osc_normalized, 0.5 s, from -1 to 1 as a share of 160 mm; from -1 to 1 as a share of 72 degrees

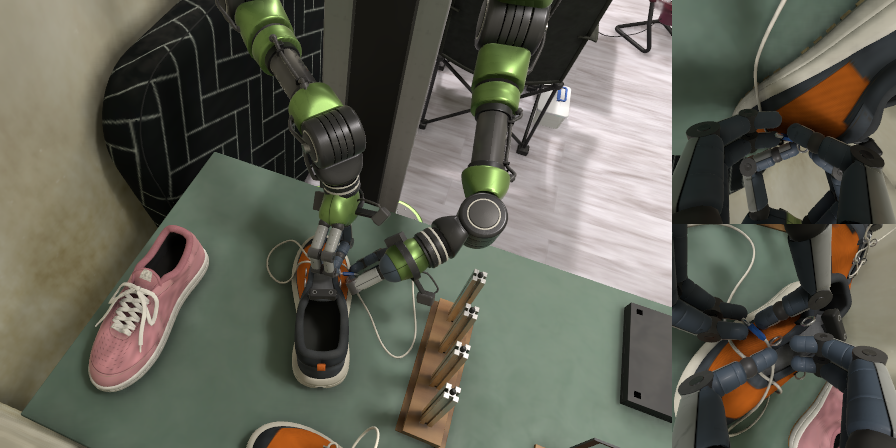R 445 13 92, 71 5 -70, 69 -26 68, 12, tips 0 -15 129, 12 14 130, -12 14 130. L 435 47 68, 9 -68 -72, 81 -37 45, 6, tips 0 12 129, 12 -11 131, -12 -11 131. Base. Camera 810 71 790, -55 -8 -83, -22 98 4

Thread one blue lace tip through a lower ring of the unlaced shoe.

[0.000, 0.000, 0.000, 0.000, 0.000, 0.000, 0.80, 0.000, 0.000, 0.000, 0.000, 0.000, 0.000, 0.000, 0.000, 0.000, 0.000, 0.000, 0.000, 0.000, 0.000, 0.000, 0.99, 0.000, -0.020, -0.008, 0.000, 0.023, -0.005, 0.000, 0.017, -0.007, 0.000, 0.000, 0.000]
